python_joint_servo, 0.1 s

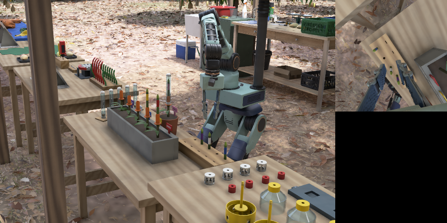R joints -12 41 34 78 -23 68 -8, 511 310 953, 0 -1 -100, 83 -56 0, 32. Torso joints 305. Camera 1863 1502 1550, -64 -70 -31, -74 67 1
arm.servo_j([-0.210, 0.708, 0.587, 1.365, -0.402, 1.193, -0.144])
arm.gripper.move(0.032)
torso.move(0.305)

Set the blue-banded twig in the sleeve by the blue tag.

arm.servo_j([-0.268, 0.763, 0.600, 1.383, -0.450, 1.130, -0.199])
